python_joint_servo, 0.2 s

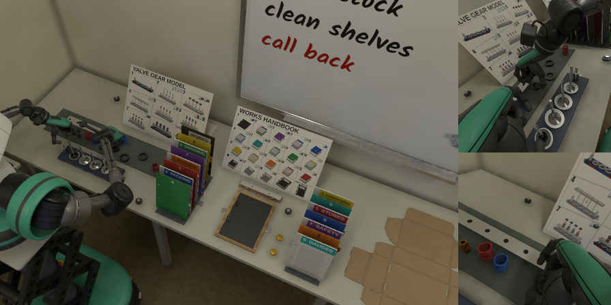R joints 46 14 -62 75 31 -53 54, 539 60 53, -12 33 -94, 99 12 -9, 27, tips 16 18 107, 16 76 108, 7 44 74, -10 40 66, -22 39 60. L joints 23 54 -34 110 73 -58 5, 424 156 127, -25 -26 -93, -83 56 7, 33, tips 15 -14 109, 15 -79 110, 6 -44 74, -10 -40 66, -22 -39 59. Torso joints 298. Base. Camera -273 -937 1576, 54 25 -80, 46 -89 3
right.servo_j([0.799, 0.250, -1.075, 1.314, 0.535, -0.918, 0.949])
right.gripper.move(0.027)
right.move_thumb(0.016, 0.018, 0.107)
right.move_index(0.016, 0.076, 0.108)
right.move_middle(0.007, 0.044, 0.074)
right.move_ring(-0.010, 0.040, 0.066)
right.move_little(-0.022, 0.039, 0.060)
left.servo_j([0.403, 0.949, -0.589, 1.924, 1.280, -1.019, 0.080])
left.gripper.move(0.033)
left.move_thumb(0.015, -0.014, 0.109)
left.move_index(0.015, -0.079, 0.110)
left.move_middle(0.006, -0.044, 0.074)
left.move_ring(-0.010, -0.040, 0.066)
left.move_little(-0.022, -0.039, 0.059)
torso.move(0.298)
base.move(0.000, 0.000, 0.000)

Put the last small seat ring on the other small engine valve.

right.servo_j([0.762, 0.233, -1.050, 1.349, 0.379, -0.991, 1.145])
right.gripper.move(0.028)
right.move_little(-0.021, 0.039, 0.060)
left.move_thumb(0.015, -0.013, 0.109)
left.move_little(-0.021, -0.039, 0.059)
